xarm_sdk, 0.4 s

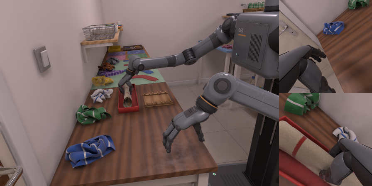R 697 -308 839, -16 -1 -99, 99 2 -16, 8, tips 14 27 123, 24 54 126, 6 50 126, -14 59 120. L 490 301 922, -2 0 -100, -100 -2 2, 96, tips 17 13 122, 29 -106 123, 6 -107 125, -18 -107 121. Base. Camera 632 783 1325, -1 -91 -41, -100 5 -8
right.set_servo_cartesian([697.0, -307.6, 838.9, -171.0, 0.4, 91.5])
right.set_gripper_position(73)
right.move_thumb(14.2, 27.2, 123.0)
right.move_index(24.0, 53.5, 125.8)
right.move_middle(5.6, 50.5, 126.3)
right.move_ring(-13.6, 58.8, 120.2)
left.set_servo_cartesian([489.7, 300.6, 921.6, 179.1, 0.1, -88.8])
left.set_gripper_position(850)
left.move_thumb(16.9, 12.5, 121.9)
left.move_index(29.1, -106.1, 123.0)
left.move_middle(5.6, -107.1, 124.5)
left.move_ring(-18.0, -107.0, 120.8)
base.move(0.0, 0.0, 0.0)

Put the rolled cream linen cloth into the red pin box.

right.set_servo_cartesian([698.1, -307.7, 839.8, -168.1, 0.2, 91.5])
right.set_gripper_position(0)
right.move_thumb(19.5, 57.9, 112.4)
right.move_index(22.1, 33.0, 116.7)
right.move_middle(5.6, 39.4, 119.9)
right.move_ring(-13.7, 57.4, 119.4)
left.set_servo_cartesian([489.5, 300.8, 921.7, 179.1, 0.1, -88.8])
left.move_thumb(16.7, 12.6, 121.8)
left.move_index(28.7, -106.2, 123.0)
left.move_middle(5.6, -107.6, 124.9)
left.move_ring(-18.3, -107.4, 121.0)
